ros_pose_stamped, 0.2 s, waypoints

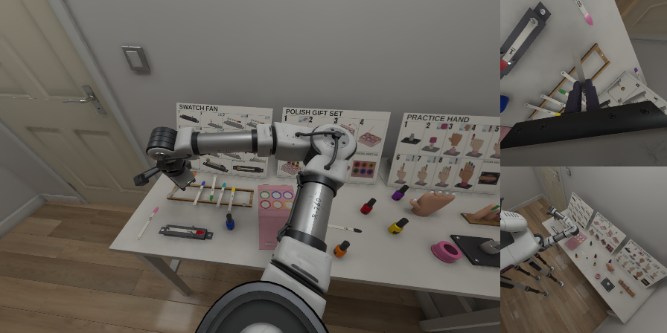R 594 305 119, 27 24 -93, 42 84 34, 9. Base. Camera 253 13 545, 73 11 -67, 15 -99 0
pose: {position: {x: 0.5942, y: 0.3047, z: 0.1191}, orientation: {x: 0.238, y: 0.954, z: 0.151, w: 0.105}}
gripper: {position: 0.0091}
base: {forward: 0.0000, left: 0.0000, turn_left: 0.000}

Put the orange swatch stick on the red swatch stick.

pose: {position: {x: 0.5716, y: 0.2990, z: 0.1190}, orientation: {x: 0.343, y: 0.918, z: 0.173, w: 0.091}}
gripper: {position: 0.0001}
base: {forward: -0.0002, left: -0.0001, turn_left: 0.000}
